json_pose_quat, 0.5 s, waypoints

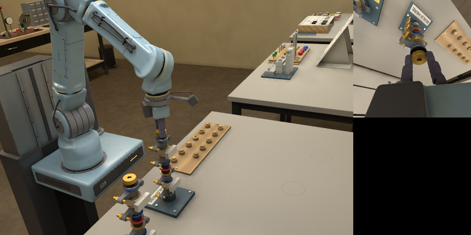R 459 -48 249, 0 0 -100, -73 69 0, 27. Base. Camera 911 -698 666, -47 77 -43, 87 49 -9
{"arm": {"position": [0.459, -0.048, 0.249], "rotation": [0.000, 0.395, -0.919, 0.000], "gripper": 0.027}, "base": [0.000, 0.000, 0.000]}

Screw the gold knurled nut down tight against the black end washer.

{"arm": {"position": [0.453, -0.052, 0.249], "rotation": [0.000, 0.141, -0.990, 0.000], "gripper": 0.017}}
